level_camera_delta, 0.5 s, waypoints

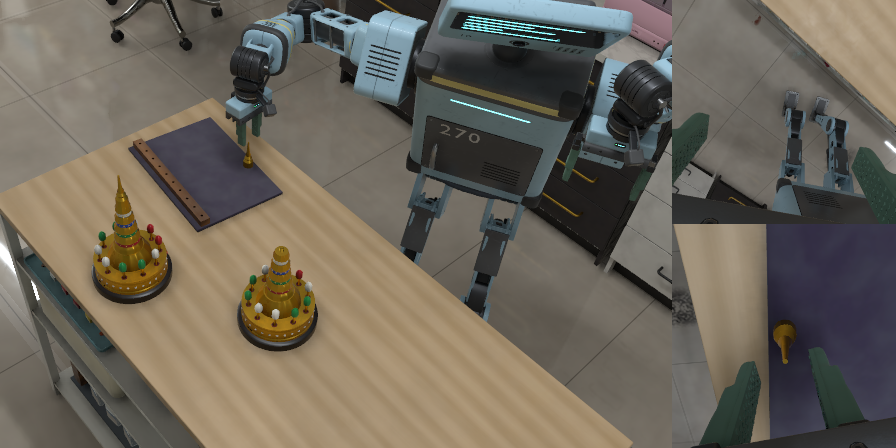R -100 1252 1478, 0 100 -1, -63 0 -78, 38. L 560 928 1033, 0 100 0, -94 0 34, 110. Base. Camera 1356, 6 72 69, 100 -9 0

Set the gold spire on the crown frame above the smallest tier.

R498581500500500500499
